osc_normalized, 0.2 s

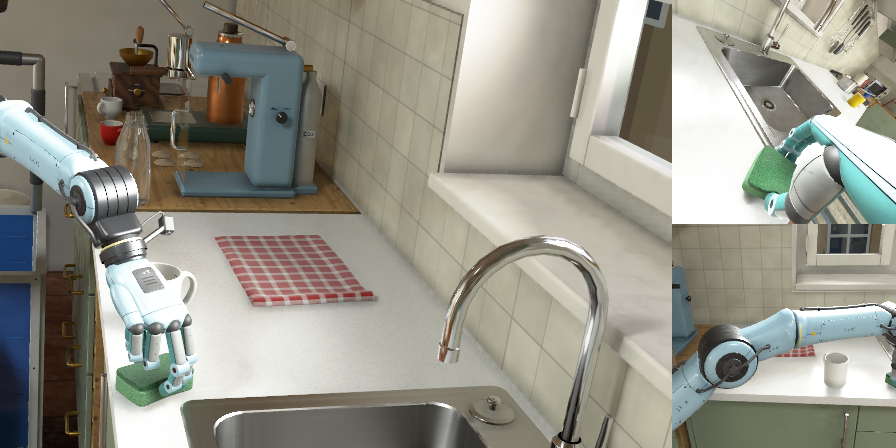R 1070 441 38, 0 0 -100, 87 50 0, 51, tips 18 19 148, 29 87 150, 7 87 150, -12 48 77, -25 47 69. Camera 2249 284 711, -89 30 -34, 28 95 11

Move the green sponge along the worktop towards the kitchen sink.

[-0.003, -0.001, -0.020, 0.000, 0.000, 0.000, 0.38, 0.000, 0.000, 0.000, 0.000, 0.000, 0.000, 0.000, 0.000, 0.000, 0.000, 0.000, 0.000, 0.000, 0.000, 0.000]
